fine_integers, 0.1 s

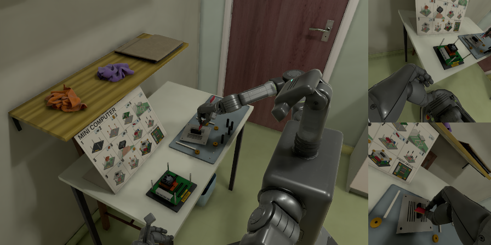R 485 -321 109, 18 -2 -98, 96 -19 18, 0, tips 14 40 124, 17 51 125, 6 45 63, -10 43 56, -22 42 50. L 332 254 96, -42 -66 -63, -90 23 37, 20, tips 15 -29 124, 21 -64 125, 4 -64 125, -12 -65 122, -27 -67 109. Base. Camera 43 653 990, 37 -67 -64, -87 -49 0
48453,-32112,10940,23187,19054,1929,0,1428,3982,12359,1677,5138,12537,632,4478,6250,-990,4290,5575,-2189,4212,5049,33166,25441,9605,15371,-16583,2691,1961,1529,-2932,12426,2092,-6400,12511,414,-6385,12545,-1239,-6478,12167,-2741,-6687,10906,0,0,0

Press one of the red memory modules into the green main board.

47477,-26849,11114,23316,18838,1908,0,2064,6585,11107,2179,2507,11108,632,4430,6271,-1002,4315,5569,-2152,4213,5039,33177,25462,9531,15364,-16571,2696,1953,1525,-2948,12426,2091,-6367,12561,413,-6379,12548,-1243,-6534,12172,-2734,-6672,10904,8,5,-1
